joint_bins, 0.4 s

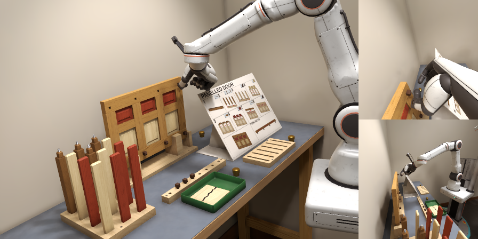R joints 8 12 104 -83 61 142, 691 -268 289, 67 -27 -69, -37 -93 0, 9, tips 24 45 154, 25 89 157, 9 61 105, -14 58 93, -30 56 85. Torso joints 471. Base. Camera 99 1050 610, 42 -85 -30, -91 -41 -11

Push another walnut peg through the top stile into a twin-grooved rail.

113 101 162 116 135 79 17 128 128 128 128 128 128 128 128 128 128 128 128 128 128 128 128 128 128 128
